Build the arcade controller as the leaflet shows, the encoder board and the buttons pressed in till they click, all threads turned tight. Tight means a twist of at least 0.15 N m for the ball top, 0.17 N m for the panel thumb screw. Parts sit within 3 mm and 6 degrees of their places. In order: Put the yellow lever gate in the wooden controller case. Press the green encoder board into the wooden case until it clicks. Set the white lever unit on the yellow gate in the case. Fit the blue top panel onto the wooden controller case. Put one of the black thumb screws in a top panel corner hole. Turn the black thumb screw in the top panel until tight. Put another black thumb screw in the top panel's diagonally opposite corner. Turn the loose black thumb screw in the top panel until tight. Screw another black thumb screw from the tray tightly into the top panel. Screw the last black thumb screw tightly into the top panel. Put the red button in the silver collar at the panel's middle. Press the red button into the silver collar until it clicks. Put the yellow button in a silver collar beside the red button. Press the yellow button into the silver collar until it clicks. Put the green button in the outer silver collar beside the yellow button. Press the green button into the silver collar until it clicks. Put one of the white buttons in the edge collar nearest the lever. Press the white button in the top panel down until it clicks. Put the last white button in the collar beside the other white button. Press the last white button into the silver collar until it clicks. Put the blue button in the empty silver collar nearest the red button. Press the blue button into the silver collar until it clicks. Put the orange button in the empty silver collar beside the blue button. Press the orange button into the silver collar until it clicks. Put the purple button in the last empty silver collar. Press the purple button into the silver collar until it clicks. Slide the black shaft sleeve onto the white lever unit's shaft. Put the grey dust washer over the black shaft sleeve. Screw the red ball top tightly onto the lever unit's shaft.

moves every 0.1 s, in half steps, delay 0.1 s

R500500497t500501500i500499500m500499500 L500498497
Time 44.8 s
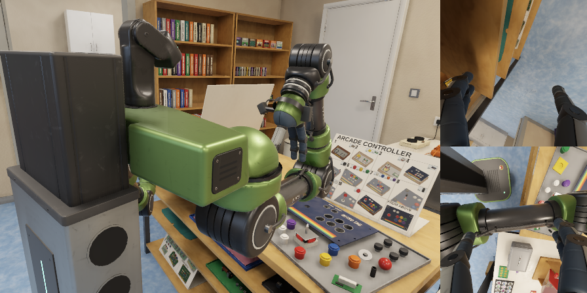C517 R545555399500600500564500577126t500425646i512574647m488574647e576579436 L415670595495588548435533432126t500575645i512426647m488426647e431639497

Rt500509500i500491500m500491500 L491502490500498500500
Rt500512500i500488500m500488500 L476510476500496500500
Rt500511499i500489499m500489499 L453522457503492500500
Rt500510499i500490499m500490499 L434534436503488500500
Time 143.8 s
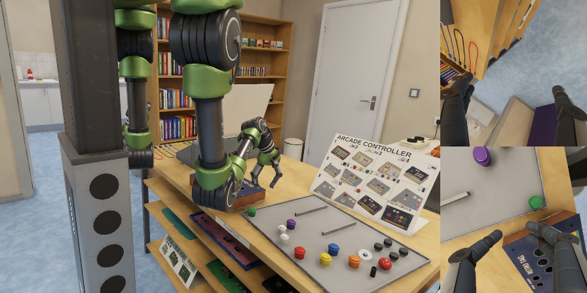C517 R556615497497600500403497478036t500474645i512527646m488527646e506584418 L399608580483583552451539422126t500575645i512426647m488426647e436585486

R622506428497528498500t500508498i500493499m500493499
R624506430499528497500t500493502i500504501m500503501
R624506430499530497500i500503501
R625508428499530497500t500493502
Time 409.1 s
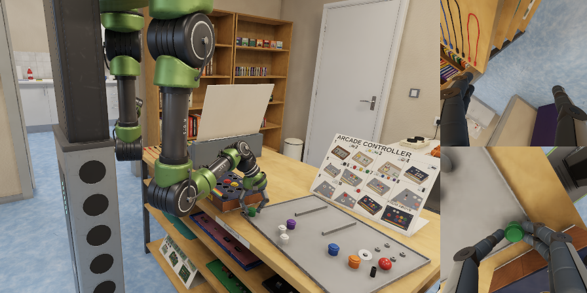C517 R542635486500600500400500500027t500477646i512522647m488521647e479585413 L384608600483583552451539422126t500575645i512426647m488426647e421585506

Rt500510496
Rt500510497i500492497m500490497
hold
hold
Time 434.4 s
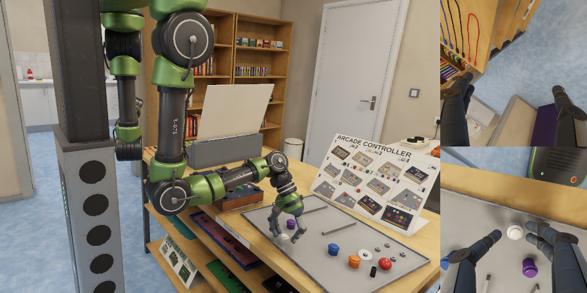C517 R564634445500600500423500564039t500471646i512527647m488527647e475585416 L384608600483583552451539422126t500575645i512426647m488426647e421585506

Rt500505500i500496500m500495500
Rt500512500i500488500m500487500
Rt500512500i500488500
Rt500502499i500499499m500498499
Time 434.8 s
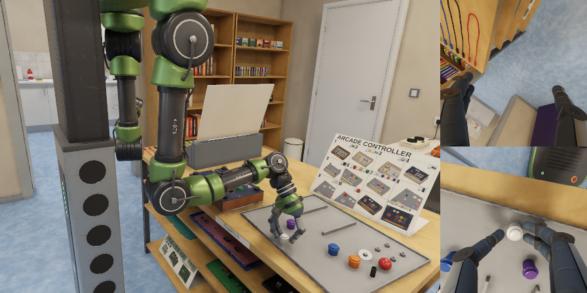C517 R564635445500600500423500564025t500479646i512521647m488520647e474585416 L384608600483583552451539422126t500575645i512426647m488426647e421585506

Rt500505498i500497499m500496498
Rt500509496i500495498m500494497
Rt500508498
Rt500506498
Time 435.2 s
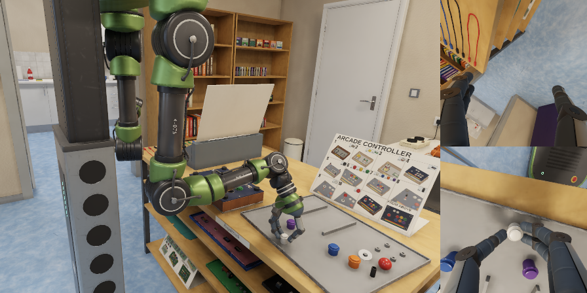C517 R564635445500600500423500564019t500482645i512519646m488518646e474585416 L384608600483583552451539422126t500575645i512426647m488426647e421585506

hold
Ri500494498
Rt500506498m500494498
hold
Rt500507498m500493498
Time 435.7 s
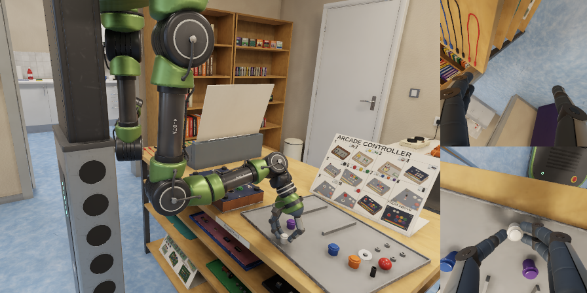C517 R564635445500600500423500564019t500482645i512518646m488518646e474585416 L384608600483583552451539422126t500575645i512426647m488426647e421585506

R500486500
R500464500i500494498
R494442517500494500500
R480434549500486500500t500508497i500493498
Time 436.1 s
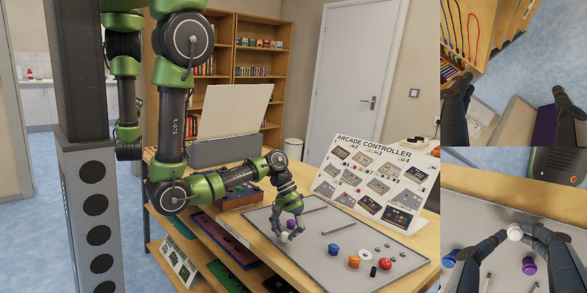C517 R564632445500600500423500564019t500482645i512518646m488518646e475585416 L384608600483583552451539422126t500575645i512426647m488426647e421585506

R466438583500476500500
R457446608500470500500m500493498
R452456619500466500500t500509497m500492498
R450462627500466500500i500492498
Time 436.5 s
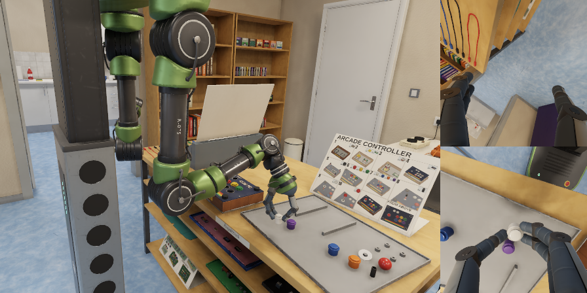C517 R559622458501600500416501554019t500482645i512518646m488518646e477585416 L384608600483583552451539422126t500575645i512426647m488426647e421585506

R450468630502466501500
R449474631501466503500
R449480631501464503500
R448482630501464503500
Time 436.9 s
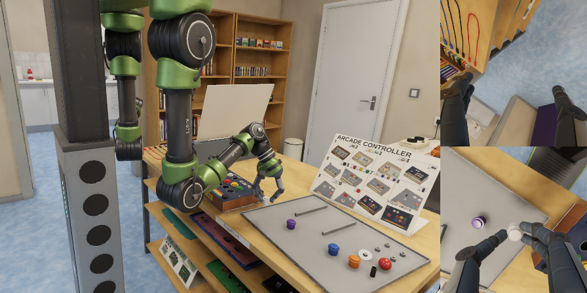C517 R551617479501600499407501537019t500482645i512518646m488518646e483585420 L384608600483583552451539422126t500575645i512426647m488426647e421585506

R448484630502464501500
R448484630502464501500
R449486631502464501500
R449490631502466501500
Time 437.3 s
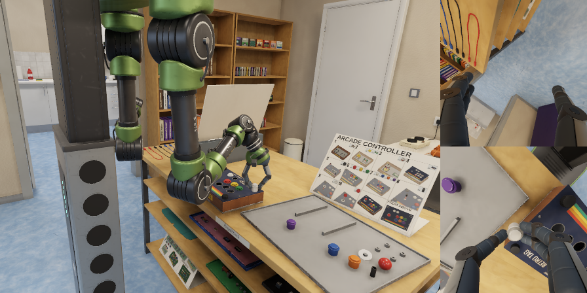C517 R543615500500600499402501518019t500482645i512518646m488518646e488585429 L384608600483583552451539422126t500575645i512426647m488426647e421585506

R449494631502466501500
R449498629502466501500
R450502627502464501500
R451506625502466501500
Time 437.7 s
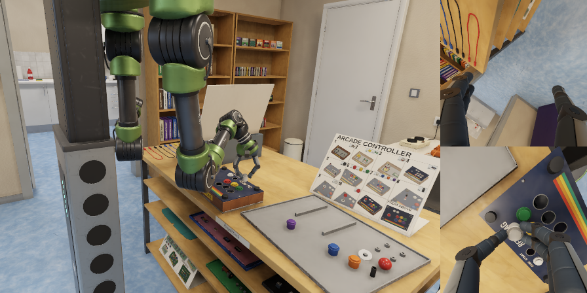C517 R535614522500600499400500499019t500482645i512518646m488518646e491583442 L384608600483583552451539422126t500575645i512426647m488426647e421585506

R457508612502470501500
R465508589503476499500
R475506558503484499500
R486502529
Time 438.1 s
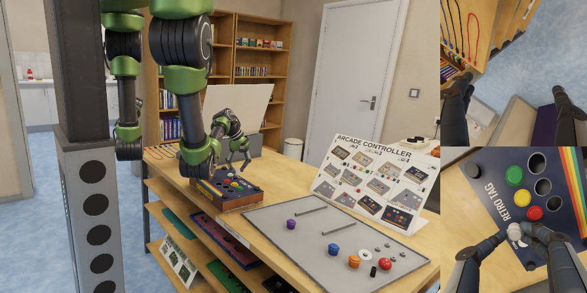C517 R529615540500600499402500482019t500482645i512518646m488518646e492579454 L384608600483583552451539422126t500575645i512426647m488426647e421585506

R495500508502496501500
hold
hold
hold
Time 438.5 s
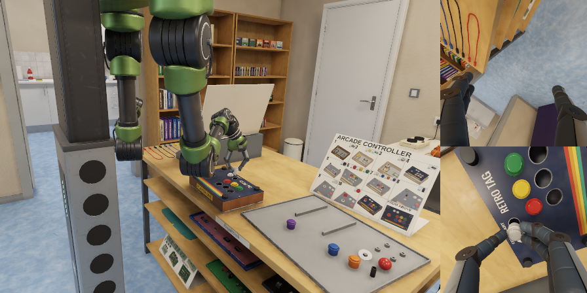C517 R527616542500600499402500480019t500482645i512518646m488518646e492578457 L384608600483583552451539422126t500575645i512426647m488426647e421585506

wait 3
Rt500508498i500491497
hold
hold
R500502500494500498500
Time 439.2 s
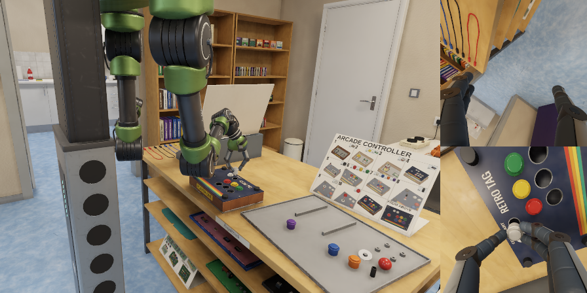C517 R527616542500600500402500480019t500482645i512518646m488518646e492578457 L384608600483583552451539422126t500575645i512426647m488426647e421585506

R499506502487500499500
R500512504477500499500
R500516504471500501500
R500520504472500499500
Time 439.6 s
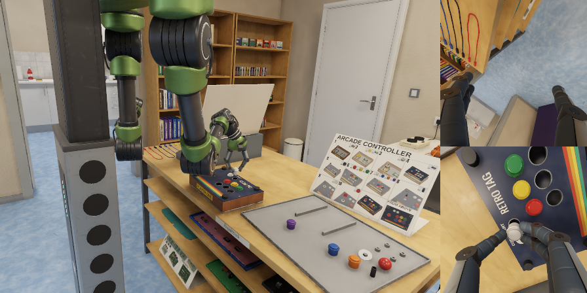C517 R527617543500600494402499480019t500481645i512517646m488517646e492577460 L384608600483583552451539422126t500575645i512426647m488426647e421585506

R499522502479500499500
R498522499488500500500
R499518497
hold
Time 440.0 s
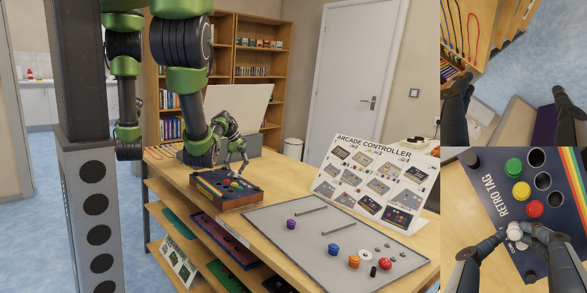C517 R527620543501598481402497480019t500481645i512517646m488517646e493573466 L384608600483583552451539422126t500575645i512426647m488426647e421585506

R500504500
R499500502
R498500503
R498500499513500501500
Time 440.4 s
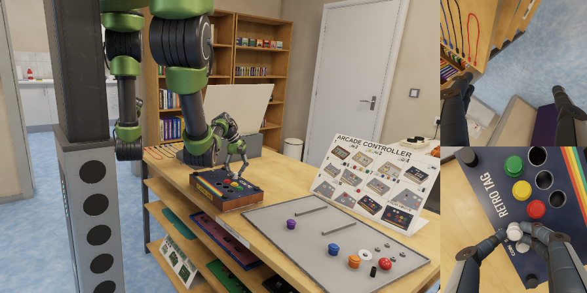C517 R527622543500598480402496480019t500481645i512517646m488517646e493573467 L384608600483583552451539422126t500575645i512426647m488426647e421585506

R500502493526500504500
R501504487533500507500
R502506485533500507500
R503506488523500505500
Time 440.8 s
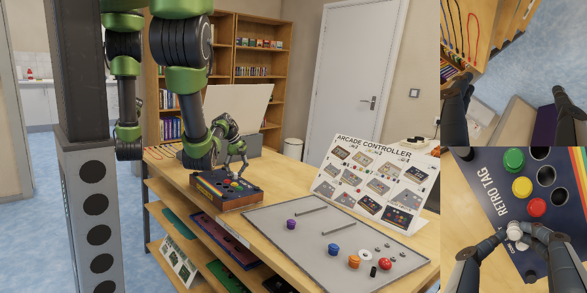C517 R527622543499599490402497480019t500481645i512517646m488517646e492576461 L384608600483583552451539422126t500575645i512426647m488426647e421585506

R503508492
hold
R499504497
hold
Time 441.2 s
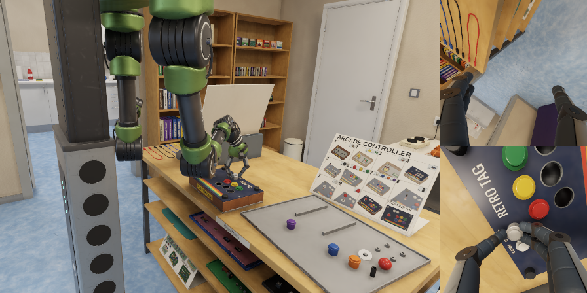C517 R528624542496600500402496479019t500481645i512517646m488517646e492578456 L384608600483583552451539422126t500575645i512426647m488426647e421585506

hold
hold
hold
Rt500509497m500494498
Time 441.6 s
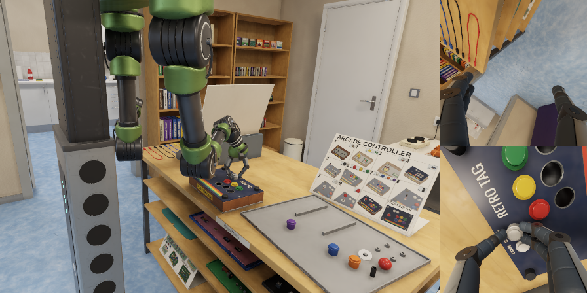C517 R528624542496600500402496479019t500481645i512517646m488517646e492578456 L384608600483583552451539422126t500575645i512426647m488426647e421585506

Rt500504498i500496498m500497499
Rt500500501i500499500m500499500
Rt500498500i500501500m500501500
R499498497t500497500i500503500m500503500
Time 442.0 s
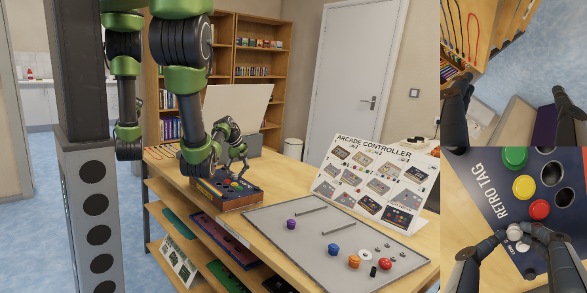C517 R528624542496600500402496479020t500481645i512518646m488518646e492578456 L384608600483583552451539422126t500575645i512426647m488426647e421585506

Rt500497499i500504500m500504500
Rt500497500i500504500m500504500
Rt500497500m500503500
Rm500502500
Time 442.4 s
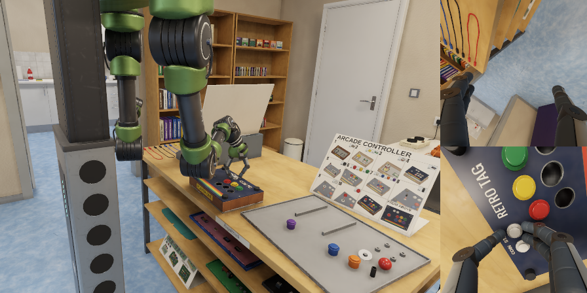C517 R528624542496600500402496479027t500477645i512521646m488522647e492578456 L384608600483583552451539422126t500575645i512426647m488426647e421585506

R498486496i500501500
R495466497501500503500m500501500
R484456495499500509500
R468466494496500517500i500501500
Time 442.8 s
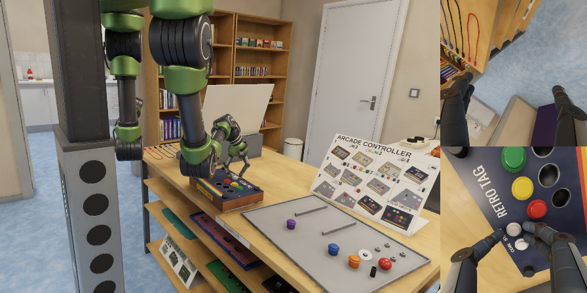C517 R527621542496600500402496479031t500475645i512523646m488524647e492578456 L384608600483583552451539422126t500575645i512426647m488426647e421585506

R463490491495500518500
R469516492496500514500
R483526494
R493526496
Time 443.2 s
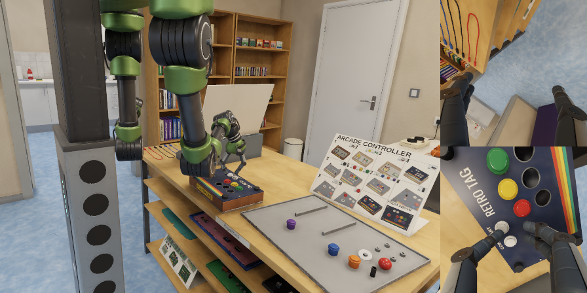C517 R522620541487599498403487480031t500475645i512524646m488524647e492578457 L384608600483583552451539422126t500575645i512426647m488426647e421585506

R498520496
R498520496
R498520496499500502500
Rt500498501
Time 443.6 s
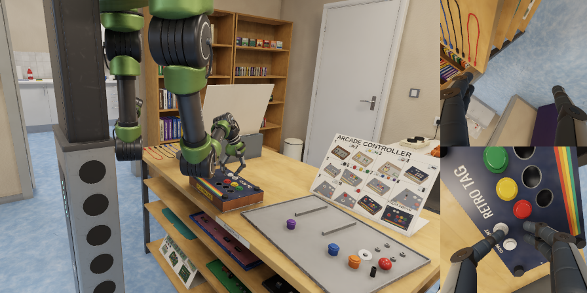C517 R522622541488599498403488480030t500477644i512524646m488524647e492578456 L384608600483583552451539422126t500575645i512426647m488426647e421585506

Rt500497502
hold
Rt500496503
Rt500495503
R494512494t500489503i500505500m500505500
R497490493t500486502i500507500m500507500
R504468486498502503500t500485502
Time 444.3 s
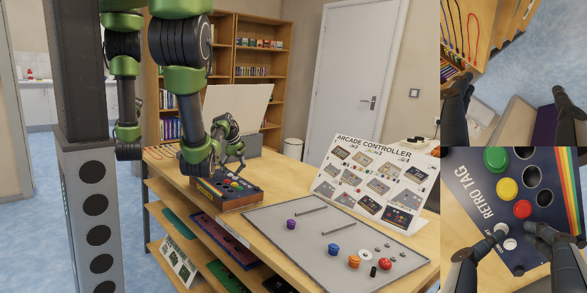C517 R522622541488599498403488480033t500476645i512526646m488526647e492578456 L383608600483583552451539422126t500575645i512426647m488426647e421585506

R529458459497514501500t500486502
R553460425498524499500t500496500
R571474396497534498500t500504499
R580484382496536495500t500506499
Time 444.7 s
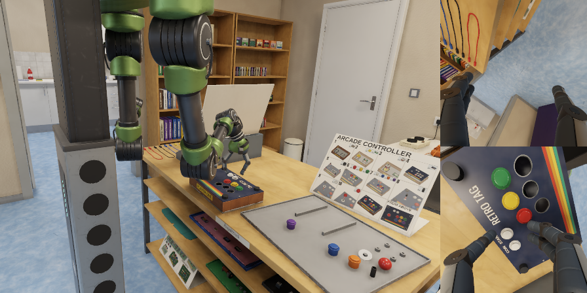C517 R527616535488599498402487488051t500463647i512531646m488531647e493579454 L384608600483583552451539422126t500575645i512426647m488426647e421585506

R584492380496538495500
R585496381496538495500
R585500381496540495500
R585502381496540495500
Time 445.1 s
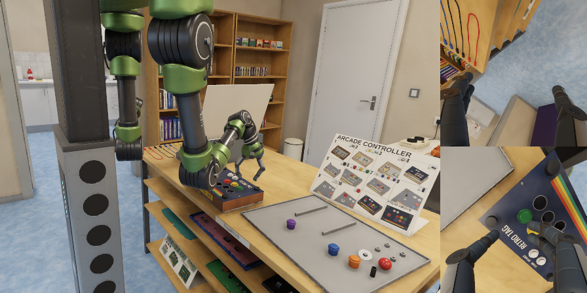C517 R540615516489599498401489509046t500468646i512531646m488531647e494582444 L384608600483583552451539422126t500575645i512426647m488426647e421585506

R584506380496540495500
R584508380496540495500
R584510380496538495500
R584508380497538493500
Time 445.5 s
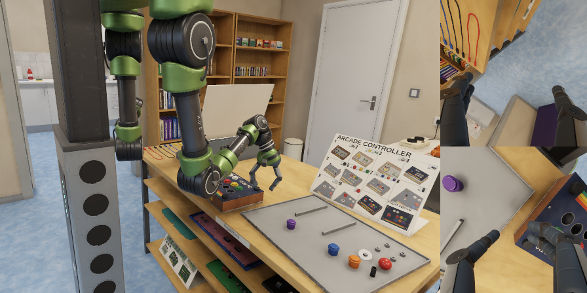C517 R554616497491600499405492531046t500468646i512531646m488531647e494583436 L384608600483583552451539422126t500575645i512426647m488426647e421585506

R584508380497538493500
R585508381497540493500
R585510381497540493500
R585514381497540493500
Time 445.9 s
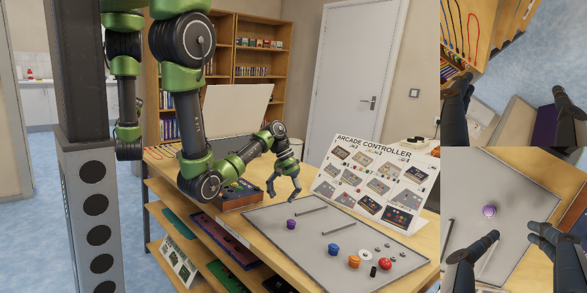C517 R568617478494600500414495551046t500468646i512531646m488531647e495584431 L384608600483583552451539422126t500575645i512426647m488426647e421585506

R582514382497538493500
R582516382497538493500
R582518382499538494500
R584520383499540494500
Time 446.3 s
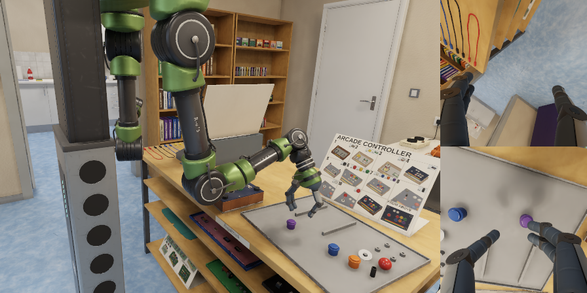C517 R582620459496600500427498568046t500468646i512531646m488531647e498584429 L384608600483583552451539422126t500575645i512426647m488426647e421585506

R582522386499540494500
R577524390499536494500
R563520409499530494500
R549514431499522497500
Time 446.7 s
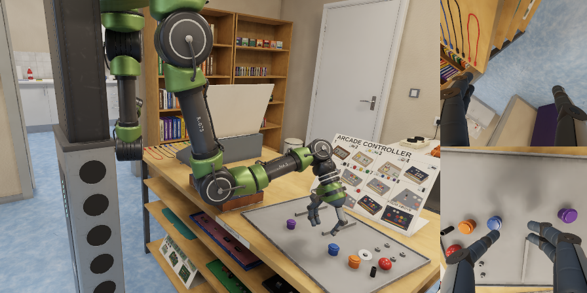C517 R595624441499600500443499582046t500468646i512531646m488531647e504583428 L384608600483583552451539422126t500575645i512426647m488426647e421585506

R527508461499514497500
R513502480
hold
hold
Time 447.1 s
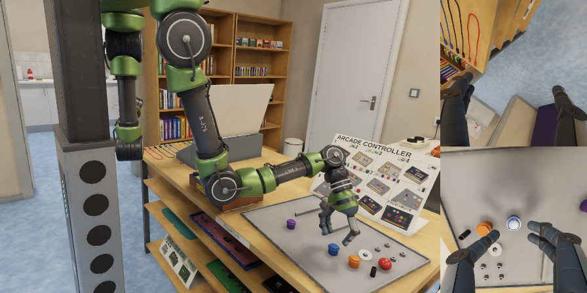C517 R600625434500600500450500587046t500468646i512531646m488531647e509582427 L384608600483583552451539422126t500575645i512426647m488426647e421585506

hold
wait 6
R498520499
R497540498
R497554498
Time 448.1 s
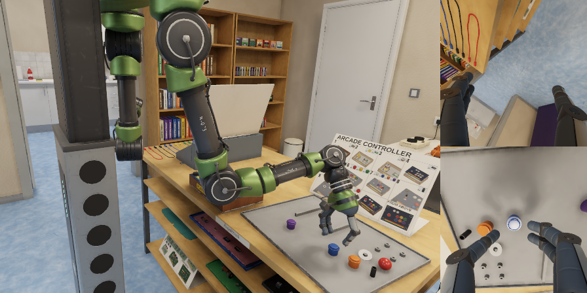C517 R600626434500600500450500587046t500468646i512531646m488531647e509582427 L384608600483583552451539422126t500575645i512426647m488426647e421585506

R498552496
R499536497
hold
hold
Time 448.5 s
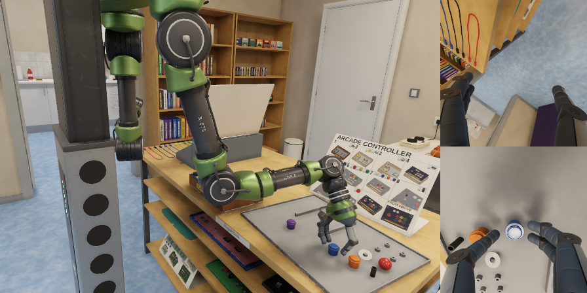C517 R600634434500600500450500587046t500468646i512531646m488531647e508582427 L384608600483583552451539422126t500575645i512426647m488426647e421585506

Rt500505500i500496500m500496500
Rt500512500i500489500m500488500
Rt500513500i500489500m500488500
Rt500511500i500489500m500488500
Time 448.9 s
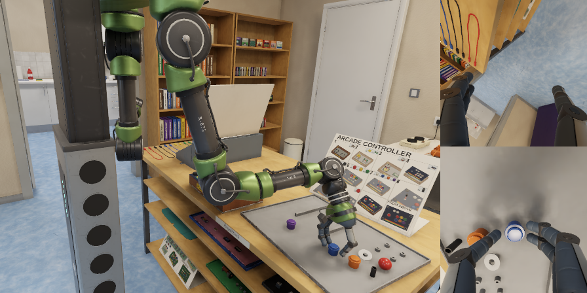C517 R600635434500600500450500587037t500473646i512527646m488527647e508582427 L384608600483583552451539422126t500575645i512426647m488426647e421585506

Rt500501499i500500501m500499499
Rt500505498i500498499m500497498
R498500499t500509496i500495497m500494497
Rt500512496i500492497m500491497
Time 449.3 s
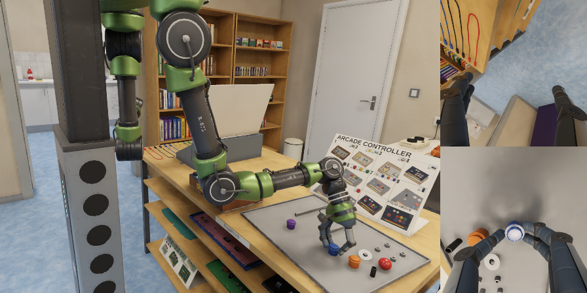C517 R600635434500600500450500587027t500478646i512523647m488522647e508582427 L384608600483583552451539422126t500575645i512426647m488426647e421585506

hold
Ri500492498
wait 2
R498474499
R495450504500498500500
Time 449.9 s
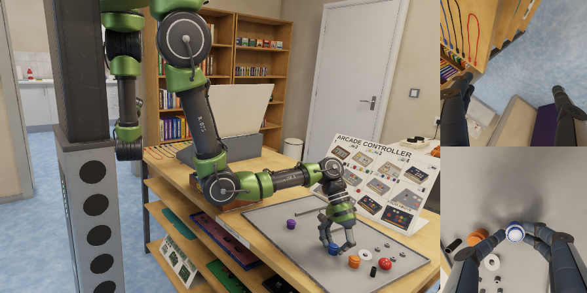C517 R600635434500600500450500587025t500480645i512522646m488522646e508582427 L384608600483583552451539422126t500575645i512426647m488426647e421585506

R473436528500490500500
R445438553500482500500
R419452579500474500500
R407460590500470500500
